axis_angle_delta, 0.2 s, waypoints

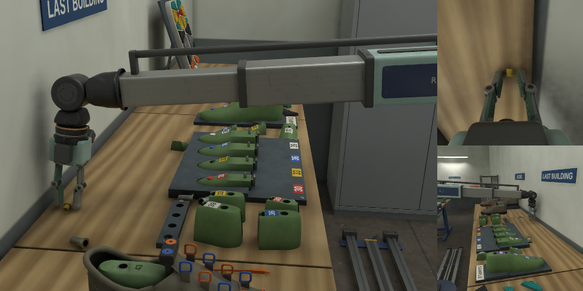R 949 37 22, 8 12 -99, 100 -5 8, 28. Camera 547 1041 517, 8 -94 -34, -100 -9 2

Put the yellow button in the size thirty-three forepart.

position: -0.1 -0.1 -0.1; gripper: 0.0
